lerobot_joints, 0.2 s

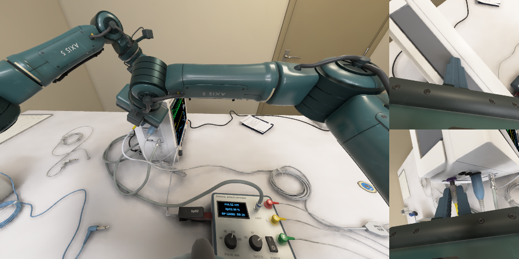R joints 109 0 -89 91 -109 63 113, 464 189 213, 53 47 -70, -3 -82 -57, 12. L joints 105 35 -78 68 -77 77 -18, 622 153 278, 39 -47 -79, -80 -60 -4, 0. Torso joints 226. Base. Camera 116 4 422, 82 4 -56, 5 -100 0
{"right_j1.pos": 108.6, "right_j2.pos": -0.1, "right_j3.pos": -89.0, "right_j4.pos": 91.2, "right_j5.pos": -108.9, "right_j6.pos": 63.3, "right_j7.pos": 112.8, "right_grip.pos": 11, "left_j1.pos": 104.5, "left_j2.pos": 35.4, "left_j3.pos": -78.0, "left_j4.pos": 68.2, "left_j5.pos": -76.6, "left_j6.pos": 76.8, "left_j7.pos": -18.4, "left_grip.pos": 0, "t1.pos": 226.0, "forward.pos": 0.0, "left.pos": 0.0, "turn_left.pos": 0.0}

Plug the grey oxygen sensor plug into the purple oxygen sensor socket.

{"right_j1.pos": 108.4, "right_j2.pos": -0.2, "right_j3.pos": -89.1, "right_j4.pos": 90.7, "right_j5.pos": -109.0, "right_j6.pos": 63.2, "right_j7.pos": 112.6, "right_grip.pos": 0, "left_j1.pos": 103.8, "left_j2.pos": 35.0, "left_j3.pos": -78.6, "left_j4.pos": 67.8, "left_j5.pos": -76.5, "left_j6.pos": 77.2, "left_j7.pos": -18.5, "left_grip.pos": 0, "t1.pos": 225.2, "forward.pos": 0.1, "left.pos": 0.1, "turn_left.pos": 0.0}
